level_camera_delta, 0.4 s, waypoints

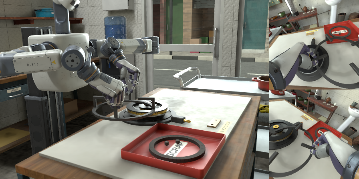R -73 268 902, 7 93 37, 98 0 -20, 0, tips 15 36 124, 16 57 125, 7 45 63, -10 42 56, -22 42 51. L -28 267 1121, -7 93 -37, -98 0 19, 1, tips 14 -34 124, 16 -55 126, 6 -45 63, -10 -43 56, -22 -42 51. Base. Camera 406, -1 23 97, 100 3 0

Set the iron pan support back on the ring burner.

R618490615500465500500t502522491i504480491m500500500r500500500l501500500 L551490618500465500499t503479492i504521491m500500500r500500500l501501500 B500500500
